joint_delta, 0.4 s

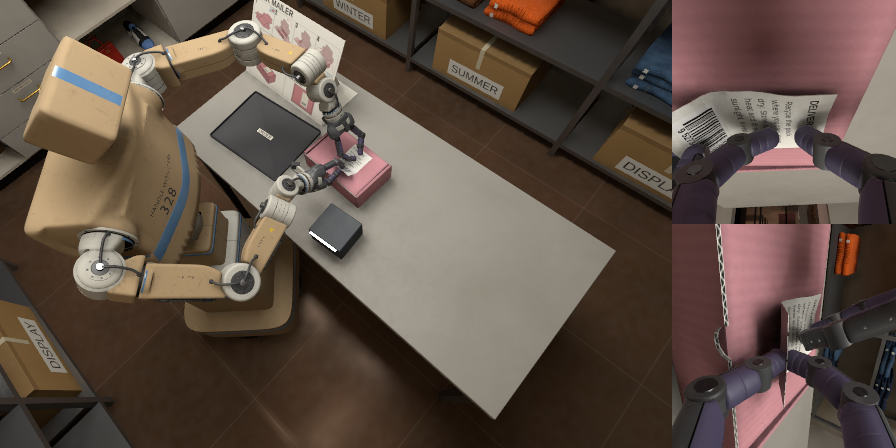R joints 60 3 -72 80 -24 -42 71, 536 109 96, 63 57 -53, 39 35 85, 0, tips 0 -5 145, 0 6 146. L joints 90 24 -90 64 -58 3 -7, 588 158 90, 35 -37 -86, 73 68 1, 11, tips 0 16 144, 0 -11 144. Torso joints 457. Base. Camera 595 -535 1125, -7 41 -91, 100 -3 -9

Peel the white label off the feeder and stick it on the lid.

R515502495508486497524516t500484501i500514500 L493496497494501505497513t500504503i500492503 B500500500
